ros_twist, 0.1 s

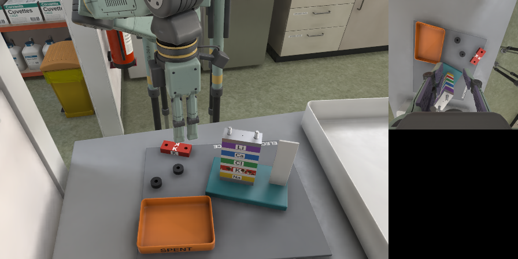R 748 31 201, 0 0 -100, -96 -30 0, 44. Base. Camera 1163 66 559, -74 -2 -67, -1 100 -2

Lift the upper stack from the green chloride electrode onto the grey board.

twist: {linear: {x: -0.011, y: 0.176, z: 0.048}, angular: {x: 0.00, y: 0.00, z: -0.68}}
gripper: {position: 0.044}
cmd_vel: {linear: {x: 0.000, y: 0.000}, angular: {z: 0.00}}
